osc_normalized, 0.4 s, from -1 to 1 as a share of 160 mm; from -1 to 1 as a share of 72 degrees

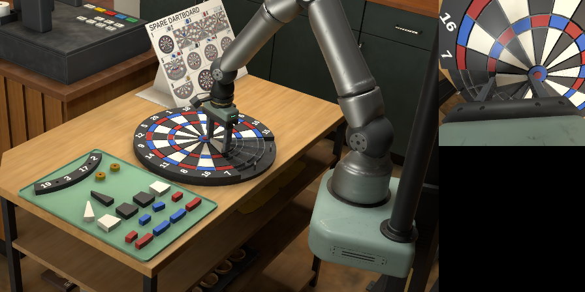R 458 -155 52, 0 0 -100, 79 -61 0, 68. Base. Camera 75 1518 1029, 19 -84 -50, -96 -26 7

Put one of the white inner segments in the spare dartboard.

[0.004, 0.003, -0.048, 0.000, 0.000, 0.000, -0.05, 0.000, 0.000, 0.000]
